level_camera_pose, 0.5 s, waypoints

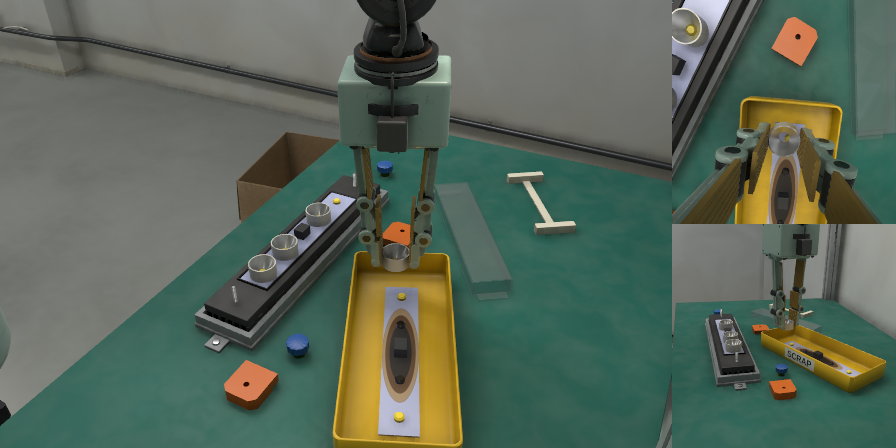R 56 495 655, 1 100 0, 99 -1 -15, 35. Camera 578, -2 57 82, 100 4 0
R514624414501600500599499485035

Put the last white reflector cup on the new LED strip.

R499618447500600500589500455029
